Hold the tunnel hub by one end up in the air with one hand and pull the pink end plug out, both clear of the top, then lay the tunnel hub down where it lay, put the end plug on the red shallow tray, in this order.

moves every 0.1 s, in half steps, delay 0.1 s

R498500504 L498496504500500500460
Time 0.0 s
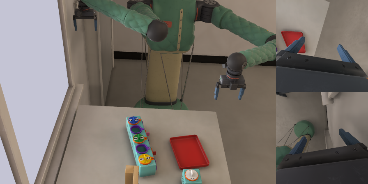C538 R428736704500600500400500496110e532698641 L623757571500600500600500504110e704728665

R501500498496500498500 L495496502500498500460
R505504489493498496500 L490496502502496501460
R516512477486498491500 L482496500503492504460
R528522460477496487500 L476494499504486506460
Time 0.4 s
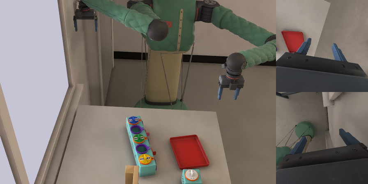C538 R429738701503600495400503495110e534696642 L621756571499600501600501507064e703728664

R535528446470494483500 L466494497506480510461
R540530435467494482500e539476517 L457494497508476511500
R542532427465494481500e546434534 L451494496510474512500
R540534422465494481500e544392551 L453494497510474512500
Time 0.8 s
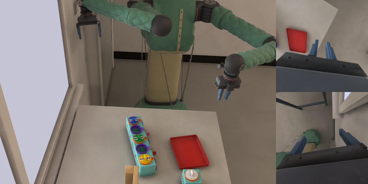C538 R438745688516595474401513490110e539687646 L614756570491599506597507523025e699729661

R542534414465494481500e531368564 L452492499509474513500
R540534408465494481500e512370566 L453492497507474512500
R538534399464494482500e487376567 L452492494507474512500
R534536394466496483500e468398556 L449494495509474513500
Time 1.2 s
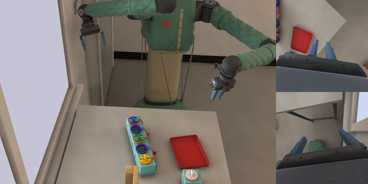C538 R446752668529583453405523481110e540660660 L604755569481598510590514541025e694731658

R531536391469496482500e460434532 L450494493510472512500
R527534393470496483500e448454519 L452496494510472512500
R525534390471496486500e449478504 L450494493509472513500
R520532390473496487500e460508485 L453492495509474513500
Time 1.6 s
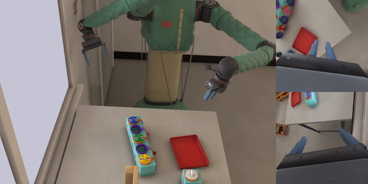C538 R453760645540568438408529472110e530647665 L594754567470595512579517559025e689734655

R518532391477496489500e467530471 L454490493507474512500
R515532392479496488500e469536467 L454492493507474512500
R511530390479498488500e475548461 L452492494509472513500
R509532391480498490500e486564455 L452492494509472513500
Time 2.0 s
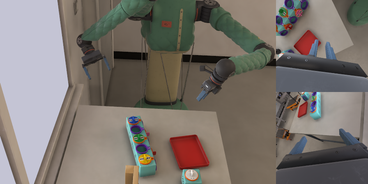C538 R456767622547554430412532465110e524653660 L585753565459591511564520574025e685736653

R507530390482498491500e483560458 L452492494509474513500
R507532390484498492500e474554463 L453492495509474513500
R502530390484498492500e467552466 L454492493510474512500
R500528391486498493500e467554466 L454490493508474511500
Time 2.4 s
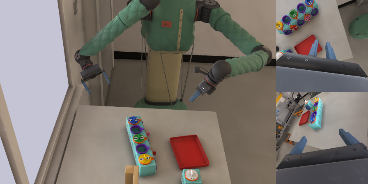C538 R458774599552542426415533459110e519662653 L575752563450586509547519586025e682739652

R498528390487500494500e475564464 L454492493507472512500
R499526388487500494500e499586457 L454492493507472512500
R498528394489500495500e506598456 L461494494507476512500
R498526403491500496500e511604459 L467494495506480510500
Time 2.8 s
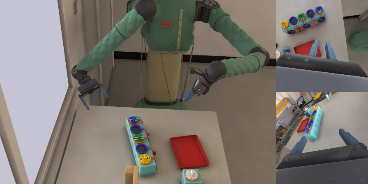C538 R458780576555534423417533455110e517676646 L565751561442581503528517595025e679741651

R496518422493500496500e504582469 L475494497505484507500
R498512450 L482492500504490506500
R497502474
L498494504499498502500
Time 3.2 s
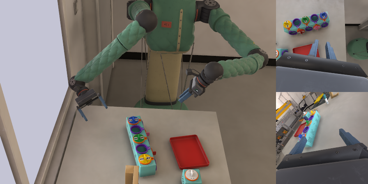C538 R457784564556531423418533454110e518685643 L561751560438579501520515597025e678742651

R500496500
hold
hold
R499498502498500499500
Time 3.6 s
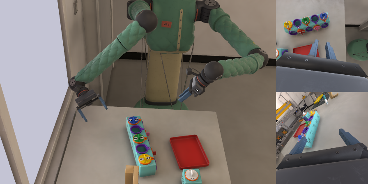C538 R457783564555531423417533454110e518685643 L562751560438579500519515597025e678742651

hold
L500494504
hold
hold
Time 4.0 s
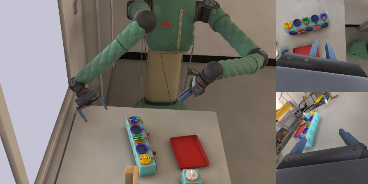C538 R457783564555530422418533454110e518685643 L561751561438579500519515597025e678742651

hold
L501496503
R499498502e526548488
Re548576483
Re557590483
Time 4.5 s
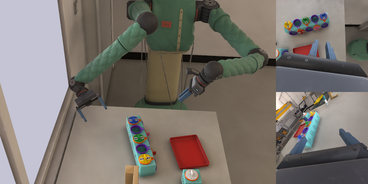C538 R457784564555530422418533454110e523691641 L561751561438579500519515597025e678742651

Re554592486
Re550596489
Re544594492
Re540596495
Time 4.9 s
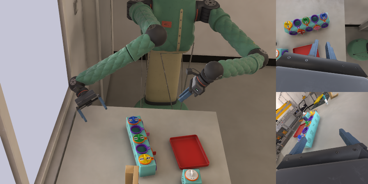C538 R457784563555531423418533454110e534708640 L562751561438579500519515597025e678742651

Re535596497
Re527590500
Re526594502
Re522596504 Le487504496
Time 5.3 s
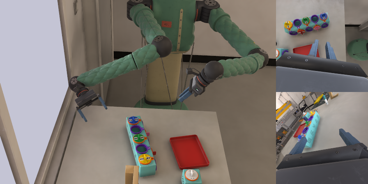C538 R457784564555531423418533454110e541725640 L562751561438579500519515597025e678743651

Re519590507
Re514598509
Re510602512
Re509600513
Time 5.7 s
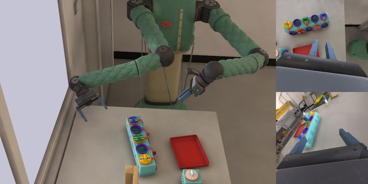C538 R457784564555531423418533454110e545742642 L562751561438579500519515597025e678742651

Re500590513
Re499588515
Re496588518
Re490590520
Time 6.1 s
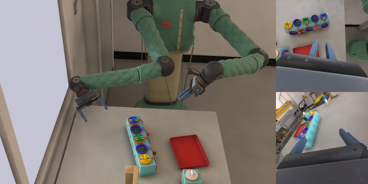C538 R457783563555531423418533454110e547759645 L562751561438579500519515597025e678742651

Re488588521
Re484586523
Re481584524
Re479582525
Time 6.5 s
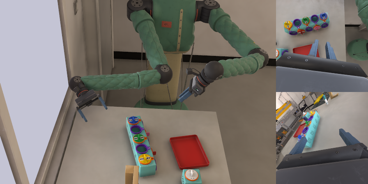C538 R457783563555531423418533454110e545776650 L562750561438579500519515597025e678742651

Re474580525
Re476562522
hold
hold
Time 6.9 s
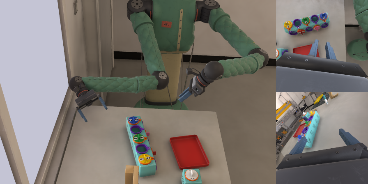C538 R457784564555530423418533454110e542787654 L562750561438579500519515597025e678742651

hold
hold
Re488522507
Re477550520
Re465574530
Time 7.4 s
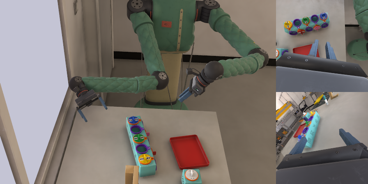C538 R457783563555530422418533454110e540791656 L562751561438579500519515597025e678742651

Re459578534
R496498503e453578537
Re450572538
Re448572539
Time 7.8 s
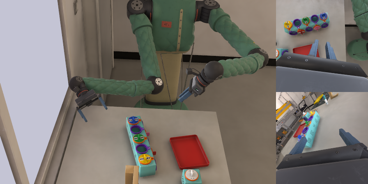C538 R457783563555531422417533454110e532806663 L562750561438579500519515597025e678742651

Re442570541
Re440566542
Re434562544
Re429560545
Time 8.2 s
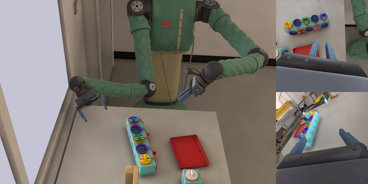C538 R457784563555531423417533454110e520820671 L562751561438579500519515597025e678742651

Re427554545
Re422550546
R501496503e419546547
Re417540546
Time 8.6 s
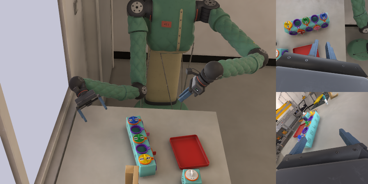C538 R457784563555531423418533454110e505831681 L561751561438579500519515597025e678742651

Re413536547
Re411528546
Re424518537
hold
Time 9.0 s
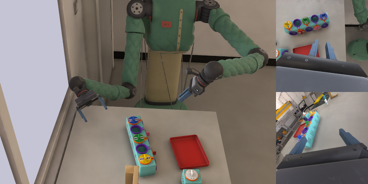C538 R457784563555531422418533454110e487837691 L561751561438579500519515597025e678742651

hold
hold
hold
hold
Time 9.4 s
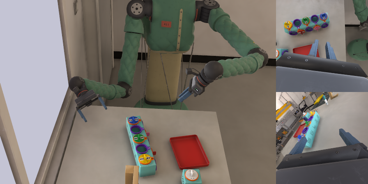C538 R457784563555530422418533454110e486838692 L561751561438579500519515597025e678742651

R511496505501502503500 L496496503502498501500
R522496509504502506500 L493496501501496503500
R544496515507504512500 L487494500503490504500
R564494520512506517500 L481494498505486507500
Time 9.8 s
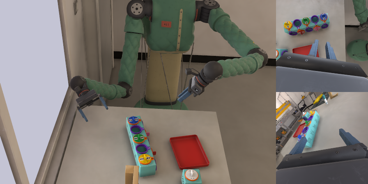C538 R460784564554533422416532455110e487839693 L560751560437578500517514597025e677742650

R581494526515508520500 L470492497506482510500
R588494529517510524500e522510509 L465494494506478510500
R593496532518510527500e524506505 L459492493508476511500
R594494530518510527500e522502500 L460492491508476511500
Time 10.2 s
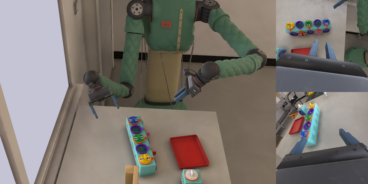C538 R477783569542549424409522464110e492842696 L553750559433574494503510599025e675744649

R592496531520510528500e518498495 L462492491507474512500
R590496530520510528500e516494490 L463494493507474512500
R582494529519508525500e513492486 L468494493506478510500
R566494523515506520500e510490485 L473492496505484507500
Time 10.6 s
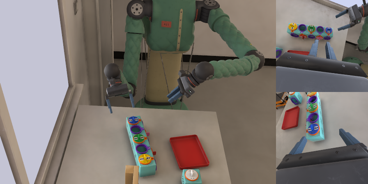C538 R495783575525566429404508474110e495841695 L545749557429569486484503599025e672745649

R547494518510504516500 L481494498504488506500
R528496511506504510500 L489496499
R514496507 L495496502501496503500
R505496504502500501500
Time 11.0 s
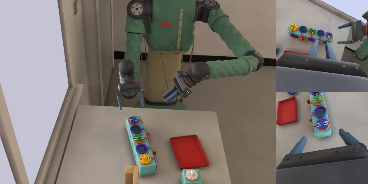C538 R504783578516573433403500478110e496840694 L542749556428567483478500597025e671745648

L501498503500500500500
hold
hold
hold
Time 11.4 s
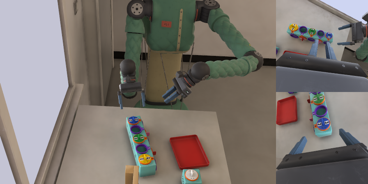C538 R504783579516573434403500477110e496840694 L542749556428567483477500597025e671745648

hold
R501496503
R501494503
L501496503
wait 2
R502504496
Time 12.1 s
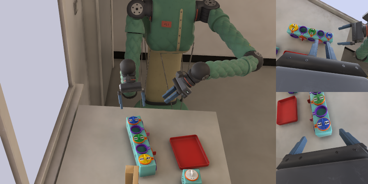C538 R504782579516573434403500477110e496840694 L542749556428567483477500597025e671745648

R503514488
R506530474
R510542461
R513554451
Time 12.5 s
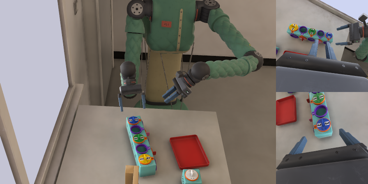C538 R505787574516573434403500477110e496841695 L542749556428567483477500597025e671745648

R514558449
R510550456
R509536467
R509526473
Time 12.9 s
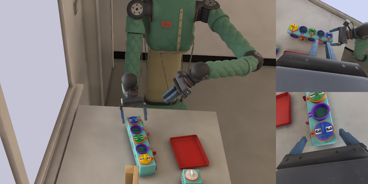C538 R507799564516573434403500477110e497841695 L542749556428567483477500597025e671745648

R507524477
R504518482
R504514487
R504506493
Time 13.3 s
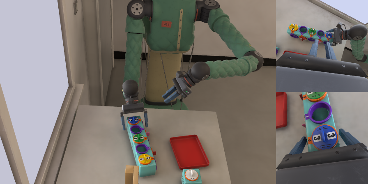C538 R509804559516573434403500477110e498841695 L542749556428567483477500597025e671745648

hold
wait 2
R499496502500500500460
R499496502500500500460
R499496502500500500460
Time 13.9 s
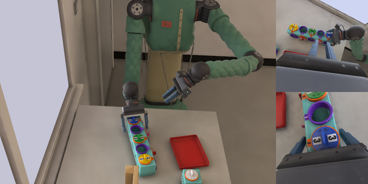C538 R509805559516573434403500477110e498841695 L542749556428567483477500597025e671745648

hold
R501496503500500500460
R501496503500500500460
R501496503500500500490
